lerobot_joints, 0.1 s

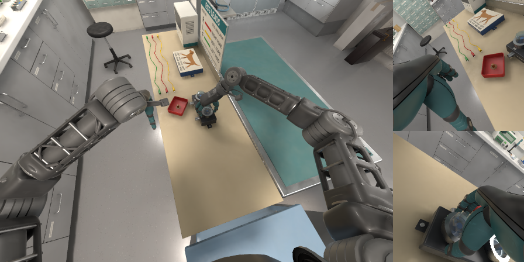R joints 70 44 -74 77 106 -67 -59, 594 -190 62, 0 0 -100, 12 99 0, 62, tips 15 8 125, 24 85 126, 6 85 125, -10 40 66. L joints 75 30 -65 109 47 -97 66, 547 62 213, 0 0 -100, -100 0 0, 96, tips 15 12 123, 21 -106 124, 4 -106 125, -13 -107 122. Torso joints 339. Camera 221 -18 623, 44 -13 -89, -29 -96 0
{"right_j1.pos": 70.0, "right_j2.pos": 44.1, "right_j3.pos": -74.0, "right_j4.pos": 77.4, "right_j5.pos": 106.3, "right_j6.pos": -66.8, "right_j7.pos": -58.6, "right_grip.pos": 64, "right_thumb_x.pos": 14.7, "right_thumb_y.pos": 8.3, "right_thumb_z.pos": 124.6, "right_index_x.pos": 24.1, "right_index_y.pos": 84.9, "right_index_z.pos": 125.5, "right_middle_x.pos": 6.4, "right_middle_y.pos": 84.9, "right_middle_z.pos": 125.4, "right_ring_x.pos": -9.9, "right_ring_y.pos": 40.2, "right_ring_z.pos": 65.6, "left_j1.pos": 75.2, "left_j2.pos": 30.4, "left_j3.pos": -65.1, "left_j4.pos": 109.3, "left_j5.pos": 47.3, "left_j6.pos": -97.5, "left_j7.pos": 66.0, "left_grip.pos": 100, "left_thumb_x.pos": 15.1, "left_thumb_y.pos": 12.0, "left_thumb_z.pos": 123.1, "left_index_x.pos": 21.1, "left_index_y.pos": -105.7, "left_index_z.pos": 124.2, "left_middle_x.pos": 4.0, "left_middle_y.pos": -106.2, "left_middle_z.pos": 125.3, "left_ring_x.pos": -12.5, "left_ring_y.pos": -106.9, "left_ring_z.pos": 121.5, "t1.pos": 338.7}

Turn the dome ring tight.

{"right_j1.pos": 72.3, "right_j2.pos": 34.3, "right_j3.pos": -73.3, "right_j4.pos": 61.9, "right_j5.pos": 110.9, "right_j6.pos": -85.5, "right_j7.pos": -86.6, "right_grip.pos": 64, "right_thumb_x.pos": 14.6, "right_thumb_y.pos": 8.6, "right_thumb_z.pos": 124.6, "right_index_x.pos": 24.3, "right_index_y.pos": 84.7, "right_index_z.pos": 125.6, "right_middle_x.pos": 6.6, "right_middle_y.pos": 85.5, "right_middle_z.pos": 125.4, "right_ring_x.pos": -9.9, "right_ring_y.pos": 40.7, "right_ring_z.pos": 64.8, "left_j1.pos": 75.2, "left_j2.pos": 30.5, "left_j3.pos": -65.1, "left_j4.pos": 109.4, "left_j5.pos": 47.3, "left_j6.pos": -97.5, "left_j7.pos": 66.0, "left_grip.pos": 100, "left_thumb_x.pos": 15.1, "left_thumb_y.pos": 12.0, "left_thumb_z.pos": 123.1, "left_index_x.pos": 21.1, "left_index_y.pos": -105.7, "left_index_z.pos": 124.2, "left_middle_x.pos": 4.0, "left_middle_y.pos": -106.2, "left_middle_z.pos": 125.3, "left_ring_x.pos": -12.5, "left_ring_y.pos": -106.9, "left_ring_z.pos": 121.5, "t1.pos": 338.7}
